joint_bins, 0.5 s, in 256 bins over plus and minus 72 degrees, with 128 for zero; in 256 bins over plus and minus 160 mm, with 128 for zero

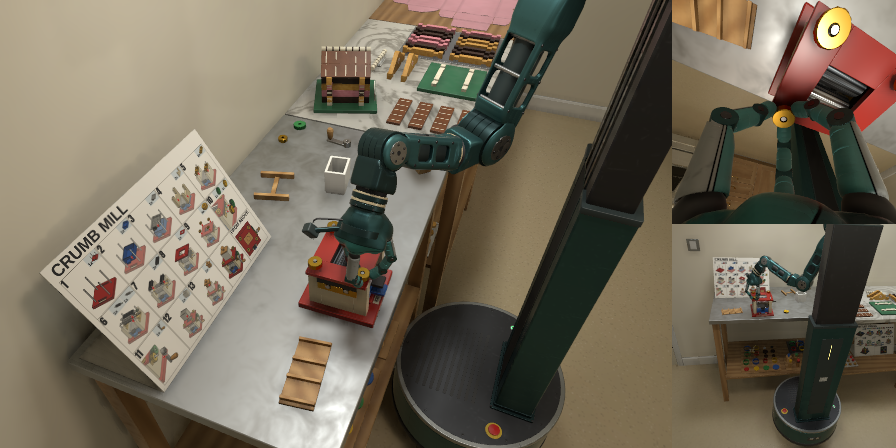R joints -58 15 99 19 -79 152, 282 385 993, 0 -1 -100, -4 -100 1, 21, tips 0 -19 152, 16 9 152, -16 9 152. Torso joints 837. Base. Camera 89 965 1700, 28 -67 -69, -92 -39 0

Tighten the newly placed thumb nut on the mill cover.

129 129 126 134 126 118 44 128 118 132 139 135 133 117 135 133 128 128 128 128
